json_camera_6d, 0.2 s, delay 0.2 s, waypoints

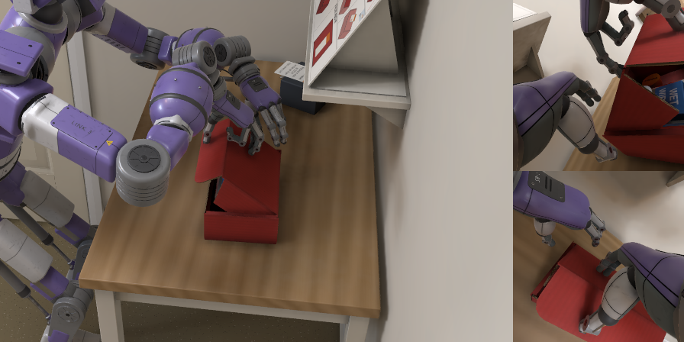R -58 -61 1609, -19 76 62, 98 19 8, 85, tips 15 -3 124, 23 96 125, 7 97 125, -10 40 66. L 30 -79 1696, 27 90 34, -46 -19 87, 80, tips 15 0 124, 24 -94 125, 6 -94 125, -10 -40 66. Base. Camera 1892, 4 -78 -63
{"right": {"position": [-0.058, -0.061, 1.609], "rotation": [0.054, -0.619, 0.783, 0.979, 0.186, 0.080], "gripper": 0.085, "thumb": [0.015, -0.003, 0.124], "index": [0.023, 0.096, 0.125], "middle": [0.007, 0.097, 0.125], "ring": [-0.010, 0.040, 0.066]}, "left": {"position": [0.030, -0.079, 1.696], "rotation": [-0.848, 0.391, -0.358, -0.456, -0.193, 0.869], "gripper": 0.080, "thumb": [0.015, 0.000, 0.124], "index": [0.024, -0.094, 0.125], "middle": [0.006, -0.094, 0.125], "ring": [-0.010, -0.040, 0.066]}, "base": [0.000, 0.000, 0.000]}

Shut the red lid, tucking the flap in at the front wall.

{"right": {"position": [-0.059, -0.060, 1.610], "rotation": [0.051, -0.621, 0.782, 0.979, 0.187, 0.084], "gripper": 0.083, "thumb": [0.015, -0.002, 0.125], "index": [0.024, 0.096, 0.125], "middle": [0.006, 0.096, 0.125], "ring": [-0.010, 0.040, 0.066]}, "left": {"position": [0.048, -0.055, 1.708], "rotation": [-0.848, 0.283, -0.447, -0.528, -0.386, 0.757], "gripper": 0.079, "thumb": [0.015, 0.001, 0.124], "index": [0.023, -0.094, 0.125], "middle": [0.006, -0.094, 0.125], "ring": [-0.010, -0.040, 0.066]}, "base": [0.000, 0.000, 0.000]}
